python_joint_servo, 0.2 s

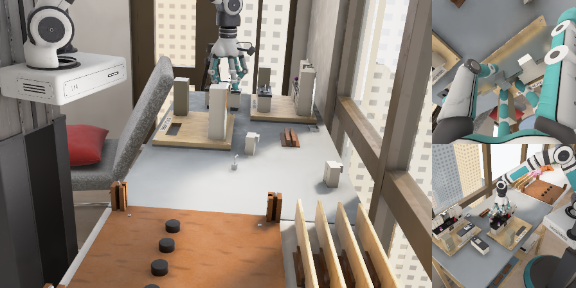R joints -44 28 102 0 50 -152, 451 371 170, 1 0 -100, -96 -27 -1, 45, tips 0 -30 147, 111 -36 131, 18 25 147, -18 24 147, -111 -36 131. Torso joints 762. Base. Camera 927 -974 518, -33 87 -37, 93 36 4
arm.servo_j([-0.761, 0.483, 1.782, -0.006, 0.865, -2.653])
arm.gripper.move(0.045)
arm.move_thumb(0.000, -0.030, 0.147)
arm.move_index(0.111, -0.036, 0.131)
arm.move_middle(0.018, 0.025, 0.147)
arm.move_ring(-0.018, 0.024, 0.147)
arm.move_little(-0.111, -0.036, 0.131)
torso.move(0.762)
base.move(0.000, 0.000, 0.000)

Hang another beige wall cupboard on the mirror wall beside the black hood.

arm.servo_j([-0.761, 0.456, 1.774, -0.006, 0.901, -2.653])
arm.move_index(0.114, -0.037, 0.128)
arm.move_ring(-0.017, 0.024, 0.147)
arm.move_little(-0.113, -0.037, 0.128)
